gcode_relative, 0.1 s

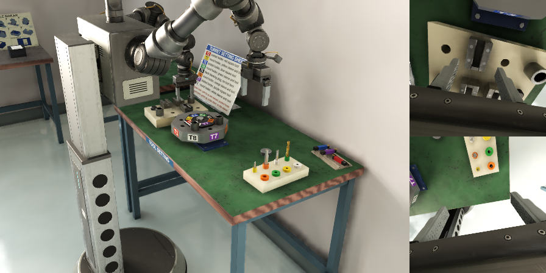R 384 -424 352, 0 0 -100, 0 -100 0, 110. L 473 235 118, 0 0 -100, -100 9 0, 65. Base. Camera -513 -1501 889, 48 75 -45, 84 -54 0

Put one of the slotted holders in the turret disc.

T2 G91 G1 X0.4 Y-0.4 Z-9.1
